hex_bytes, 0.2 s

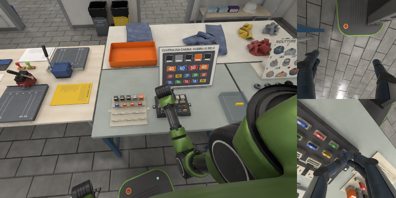R 95 794 451, -13 99 -10, -64 -16 -75, 0, tips 0 -7 145, 12 7 147, -12 8 146. L -272 935 -69, -4 100 3, 24 4 -97, 126, tips 0 75 145, 12 -74 147, -12 -74 147. Base. Head -21 56. Camera 1655, 0 83 56, 100 0 0

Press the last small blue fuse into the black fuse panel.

803802813800800800FFF80081A7ED8007E87F48007DD7F4800800800800800800000800800800800800800800800800800800800800800
